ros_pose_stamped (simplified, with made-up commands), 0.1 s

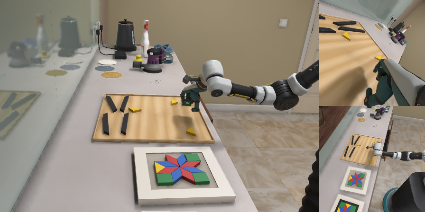R 433 -531 49, 0 -2 -100, 14 -99 2, 31, tips 15 15 108, 16 79 109, 6 43 74, -10 40 66, -22 39 59. Base. Camera 969 543 548, -32 -86 -38, -94 33 6
pose: {position: {x: 0.4334, y: -0.5307, z: 0.0486}, orientation: {x: 0.997, y: 0.073, z: 0.000, w: 0.010}}
gripper: {position: 0.0315}
thumb: {thumb_x: 0.0154, thumb_y: 0.0146, thumb_z: 0.1080}
index: {index_x: 0.0158, index_y: 0.0787, index_z: 0.1085}
middle: {middle_x: 0.0064, middle_y: 0.0434, middle_z: 0.0737}
ring: {ring_x: -0.0102, ring_y: 0.0405, ring_z: 0.0662}
little: {little_x: -0.0216, little_y: 0.0387, little_z: 0.0594}
base: {forward: 0.0000, left: 0.0000, turn_left: 0.000}

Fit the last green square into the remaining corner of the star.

pose: {position: {x: 0.4139, y: -0.5787, z: 0.0496}, orientation: {x: 1.000, y: -0.015, z: -0.001, w: 0.004}}
thumb: {thumb_x: 0.0158, thumb_y: 0.0146, thumb_z: 0.1076}
index: {index_x: 0.0159, index_y: 0.0786, index_z: 0.1086}
middle: {middle_x: 0.0064, middle_y: 0.0430, middle_z: 0.0730}
ring: {ring_x: -0.0102, ring_y: 0.0405, ring_z: 0.0659}
little: {little_x: -0.0211, little_y: 0.0392, little_z: 0.0591}
base: {forward: 0.0001, left: 0.0002, turn_left: 0.000}
